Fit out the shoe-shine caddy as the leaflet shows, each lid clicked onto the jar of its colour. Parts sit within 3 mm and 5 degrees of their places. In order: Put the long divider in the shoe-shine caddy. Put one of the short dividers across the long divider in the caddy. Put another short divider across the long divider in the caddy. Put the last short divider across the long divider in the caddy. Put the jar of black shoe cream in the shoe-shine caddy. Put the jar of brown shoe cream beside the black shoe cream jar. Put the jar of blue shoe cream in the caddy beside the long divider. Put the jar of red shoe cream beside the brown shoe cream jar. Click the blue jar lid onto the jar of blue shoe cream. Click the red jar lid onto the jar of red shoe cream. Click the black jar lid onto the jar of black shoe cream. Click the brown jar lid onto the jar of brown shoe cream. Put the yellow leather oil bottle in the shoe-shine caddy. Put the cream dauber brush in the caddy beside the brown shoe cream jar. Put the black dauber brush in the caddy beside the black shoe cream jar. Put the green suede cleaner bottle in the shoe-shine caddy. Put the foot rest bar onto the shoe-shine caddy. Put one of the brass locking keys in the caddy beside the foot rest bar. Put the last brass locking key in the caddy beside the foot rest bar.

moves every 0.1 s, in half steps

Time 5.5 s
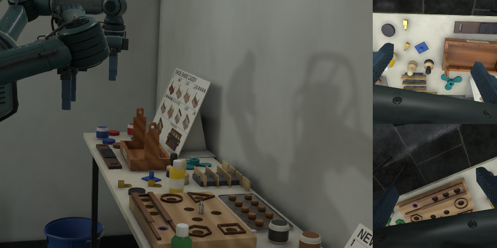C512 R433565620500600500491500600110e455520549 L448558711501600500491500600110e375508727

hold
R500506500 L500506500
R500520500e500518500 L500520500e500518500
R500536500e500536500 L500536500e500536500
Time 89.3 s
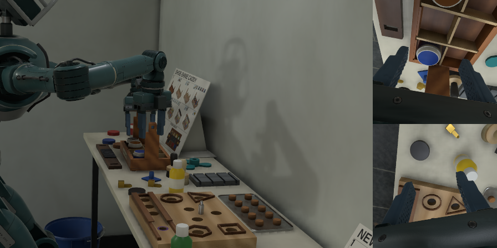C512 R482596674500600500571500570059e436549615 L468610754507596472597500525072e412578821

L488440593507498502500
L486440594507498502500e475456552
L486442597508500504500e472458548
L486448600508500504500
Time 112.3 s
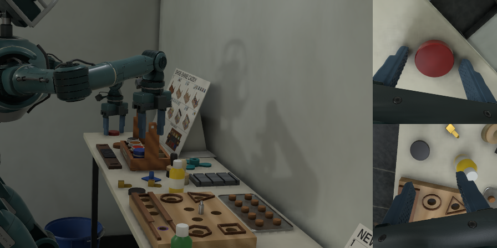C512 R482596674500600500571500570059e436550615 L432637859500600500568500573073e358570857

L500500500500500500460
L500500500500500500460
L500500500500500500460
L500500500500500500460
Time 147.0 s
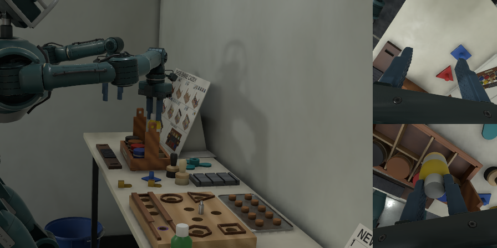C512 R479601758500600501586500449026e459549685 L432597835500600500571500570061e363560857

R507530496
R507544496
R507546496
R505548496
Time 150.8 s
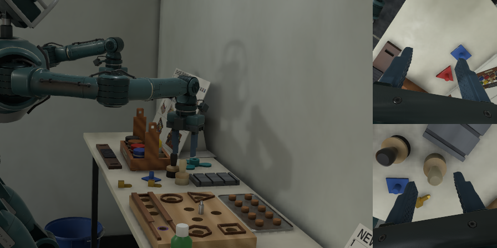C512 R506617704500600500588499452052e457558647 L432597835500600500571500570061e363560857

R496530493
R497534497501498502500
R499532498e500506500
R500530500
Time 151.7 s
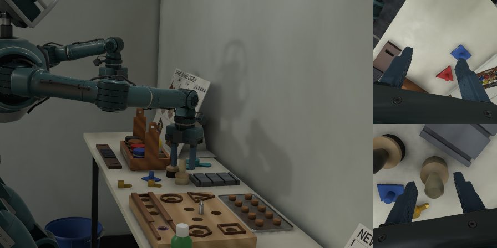C512 R506627703500600500588500453052e457561647 L432597835500600500571500570061e363560857

R500500500500502500460
R500500500500500500460
R500500500500498500460
hold
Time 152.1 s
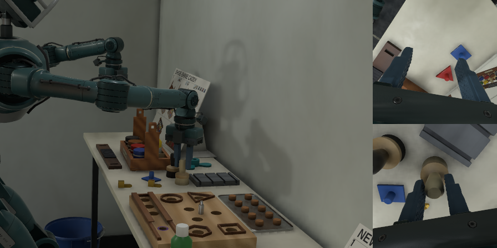C512 R506627703500600500588500453028e457561647 L432597835500600500571500571061e363560857

hold
hold
hold
R501480502
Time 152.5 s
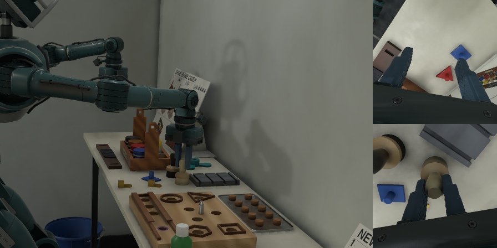C512 R506627703500600500588500453023e457561647 L432597835500600500571500570061e363560857

R502456506
R505430519
R509418534500502500500
R515410547
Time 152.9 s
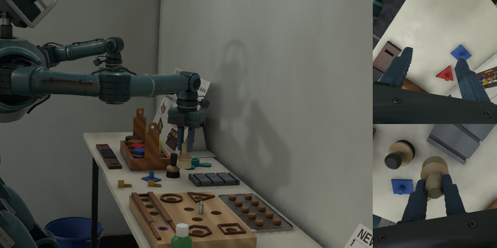C512 R507612708500600500588500452023e458556649 L432597835500600500571500570061e363560857

R514410558
R507416572
R493428583500502500500
R475446593
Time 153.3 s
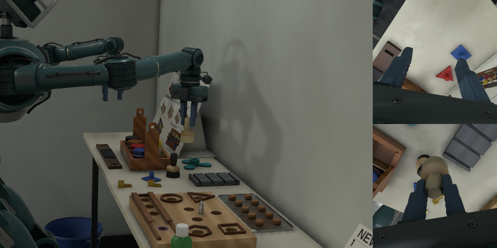C512 R508595724500600500587500451023e460549664 L432597835500600500571500570061e363560857

R458466597
R446484596502502499500
R439494596
R437500596
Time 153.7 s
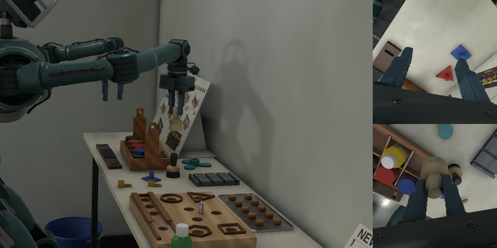C512 R496592744500600501587500450023e460546676 L432597835500600500571500570061e363560857

R437502596500502500500
R438502595
R438502592
R442510587501502502500
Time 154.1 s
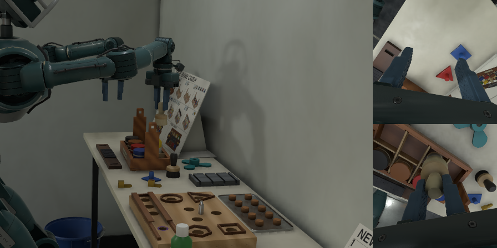C512 R483592764500600500586500450023e457545691 L432597835500600500571500570061e363560857

R448524576
R467546551
R485560525502500499500
R496560508
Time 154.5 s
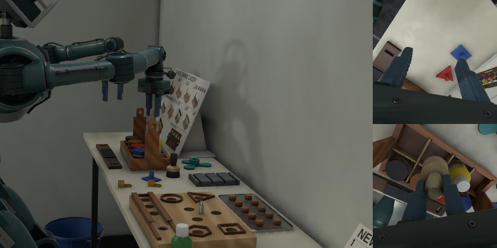C512 R476602773500600501586500449023e455549700 L432597835500600500571500570061e363560857

R500550500
R502530499
hold
hold
hold
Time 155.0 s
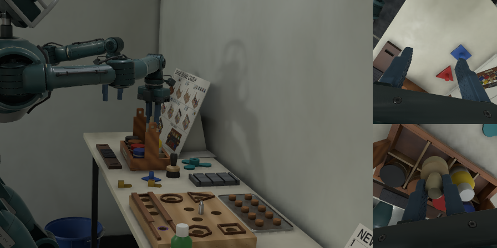C512 R477607773500600501586500449023e455553700 L432597835500600500571500570061e363560857

R499514498
R499530498498500501500
R499544498
R498546501497500500500
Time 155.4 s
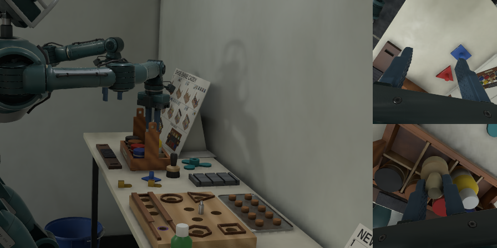C512 R476614773500600501586500449023e456556700 L432597835500600500571500571061e363560857

R500550500
R500546500
R502538499
R502524499
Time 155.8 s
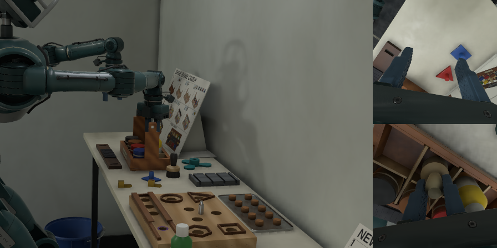C512 R476623773500600500586500449023e455560701 L432597835500600500571500571061e363560857

R500512500
hold
R500500500
hold
R500500500500500500514
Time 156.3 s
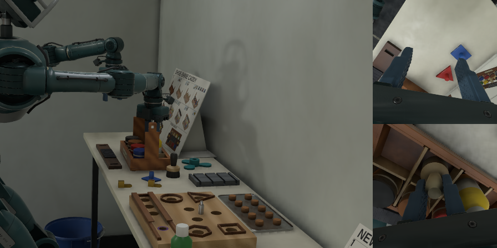C512 R476624773500600500586500449023e455561701 L432597835500600500571500570061e363560857

R500500500
hold
hold
R500496500
R500482500
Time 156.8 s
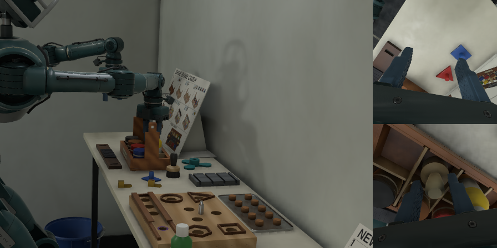C512 R476624773500600500586500449037e455561701 L432597835500600500571500570061e363560857

R500462500
R500442500
R499428498
R499422496
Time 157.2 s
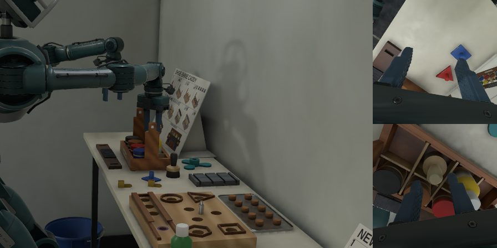C512 R476613773500600500586500449037e455555700 L432597835500600500571500570061e363560857

R501422489
R502426470
R502434452
R504448429
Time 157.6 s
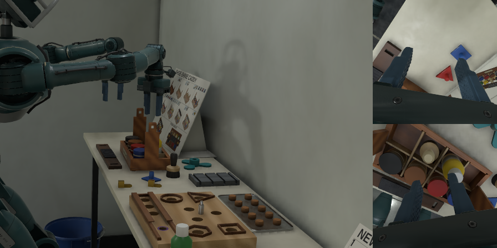C512 R477597767501600500586500449037e457548694 L432597835500600500571500570061e363560857

R504462414e516476412
R505478402e513484402
R506492397
R506500394
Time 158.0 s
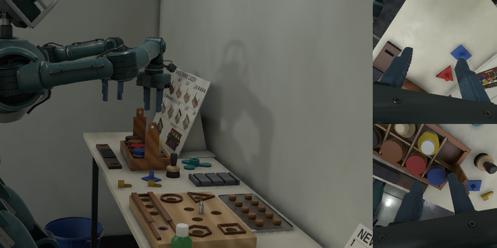C512 R478592750501600500586499449037e460544674 L432597835500600500571500570061e363561857

R505500392
R505500390
R506502391
R505502392
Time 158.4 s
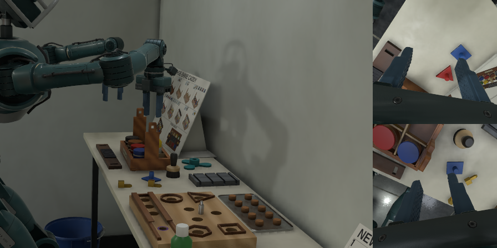C512 R479591727501600500586500449037e458546653 L432597835500600500571500570061e363561857

R505502392
R505500392
R506500394
R506502394e453508417
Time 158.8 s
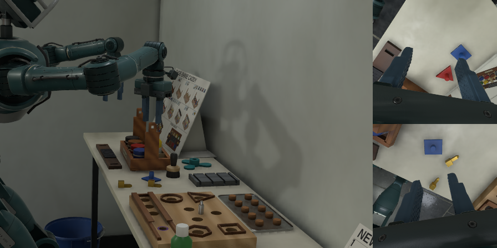C512 R480592702500600500586500449037e450548634 L432597835500600500571500570061e363561857

R506504397e451508424
R506506400e451508434
R505510408
R504516429500500500500
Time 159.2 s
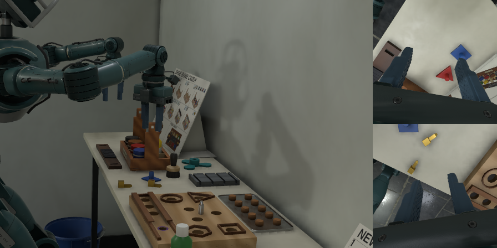C512 R482593681500600500586500449037e440550619 L432597835500600500571500570061e363560857

R503520453
R502514477
hold
hold
hold
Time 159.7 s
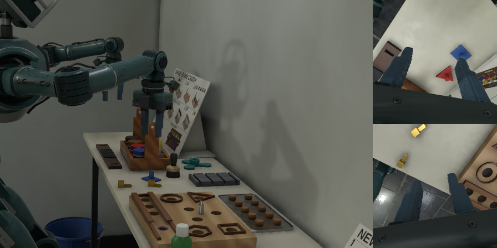C512 R482596675500600500586500449037e436552615 L432597835500600500571500571061e363560857

B500497500
B500491500
B500484501
B500477501
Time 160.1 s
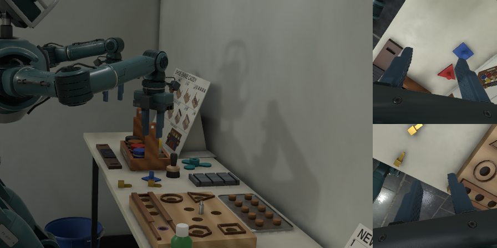C512 R483596672500600500586500449037e438552612 L433597832500600500571500571061e364560854

B500472501
B499468500
B499466501
B500465501
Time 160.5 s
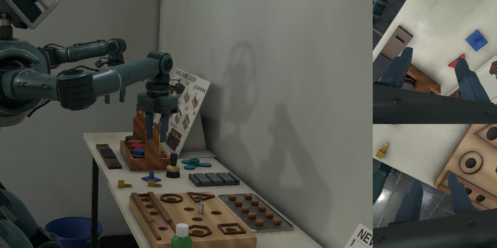C512 R487596659500600500586500449037e441552600 L437597819500600500571500571061e367560842

B500465501
B500466501
B499468501
B500472501
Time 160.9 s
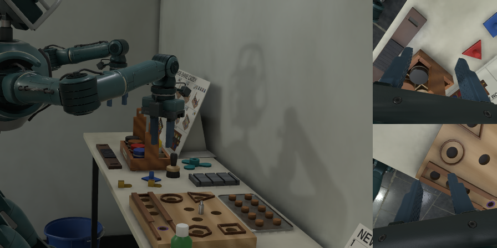C512 R491596647500600500586500449037e446552587 L440597807500600500571500571061e371560828

B500477501
B500483500
B499490500
hold
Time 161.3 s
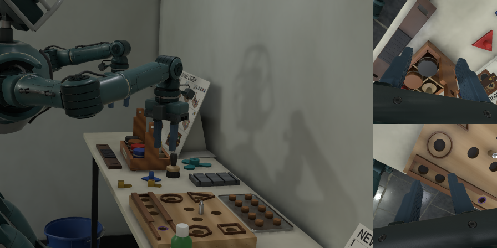C512 R494596638500600500586500449037e448552579 L443597798500600500570500571061e373560821

hold
hold
hold
hold
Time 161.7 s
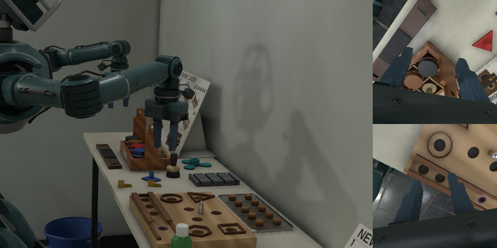C512 R493596639500600500586500450037e448552579 L443597799500600500570500571061e373560821

hold
L500500497500500500491
L508496481500496500500
L517492460500492500500
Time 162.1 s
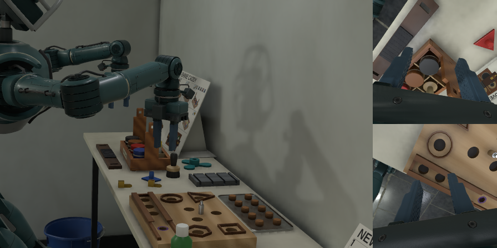C512 R493596639500600500586500450037e448552579 L443597797500600500570500572061e374560821

L527488432500486500500
L536484408500480500500
L544484399500478500500e584490473
Re500502500 L547484399500478500500e584474467
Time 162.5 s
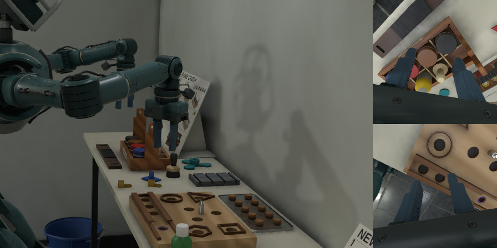C512 R493596639500600500586500450037e448552579 L452594777500600500558500581052e388560817

L550486400500478500500e585470459
L554486402500478500500
L558490403500478500500e584480444
L562490405499478498500e577470439
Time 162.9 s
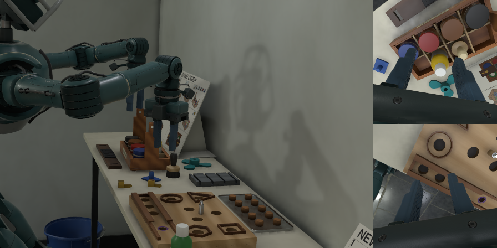C512 R493596639500600500586500450037e448552579 L462591759500600500546500589052e406554806

L566492410499478498500e575472431
L570494412500480500500e575480421
L574498416500480500500
L578500418499480498500
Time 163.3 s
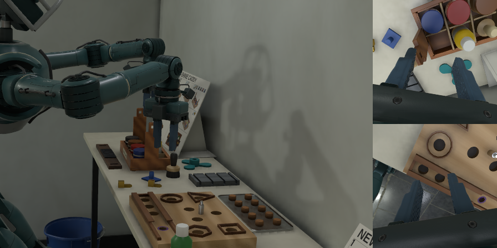C512 R493596639500600500586500450037e448552579 L478590738499600500530500595052e422550790

L577508424500480497500
L574520429500480497500
L564542440499484498500
L553560454500488500500
